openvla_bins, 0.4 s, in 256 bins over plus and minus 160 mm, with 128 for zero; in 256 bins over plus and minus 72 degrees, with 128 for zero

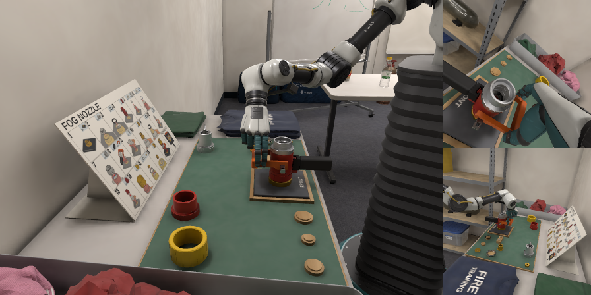R 111 21 853, 3 91 42, -11 42 -90, 76, tips 15 2 124, 23 93 125, 6 93 125, -10 42 56, -22 42 51. Base. Camera 490, -2 -91 -42

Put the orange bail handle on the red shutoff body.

128 131 129 128 128 128 163 128 128 128 128 128 128 128 128 128 128 128 128 128 128 128 128 128 128
